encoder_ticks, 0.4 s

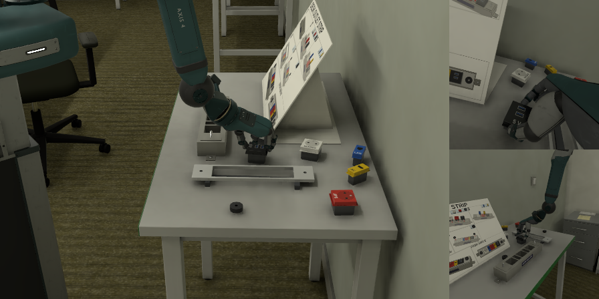R joints -68 73 96 -34 40, 247 560 889, -27 35 -89, 79 61 0, 27, tips 15 16 124, 15 72 125, 6 43 67. Torso joints 865. Base. Camera 1156 -211 1536, -71 52 -48, 60 80 -2
1270,2883,3140,1664,2500,27,15,16,124,15,72,125,6,43,67,865,0,0,2048

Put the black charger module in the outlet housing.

1272,2885,3147,1647,2524,24,15,17,124,15,71,125,6,44,66,865,0,0,2048
